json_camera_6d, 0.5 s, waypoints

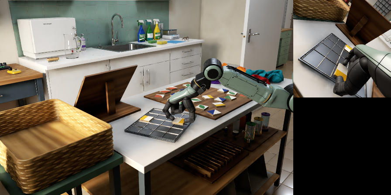R 137 101 1112, 2 95 32, -89 -13 44, 26, tips 23 25 130, 22 85 131, 8 54 76, -14 51 68. Base. Camera 488, -2 -95 -32
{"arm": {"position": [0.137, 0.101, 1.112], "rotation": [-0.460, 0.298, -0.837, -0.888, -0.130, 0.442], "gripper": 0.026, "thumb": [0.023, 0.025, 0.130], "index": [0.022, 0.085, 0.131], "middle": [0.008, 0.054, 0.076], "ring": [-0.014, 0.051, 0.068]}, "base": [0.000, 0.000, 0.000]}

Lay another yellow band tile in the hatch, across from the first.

{"arm": {"position": [0.137, 0.114, 1.116], "rotation": [-0.460, 0.297, -0.837, -0.888, -0.130, 0.441], "gripper": 0.011, "thumb": [0.022, 0.031, 0.128], "index": [0.024, 0.078, 0.128], "middle": [0.008, 0.054, 0.077], "ring": [-0.014, 0.051, 0.067]}, "base": [0.000, 0.000, 0.000]}
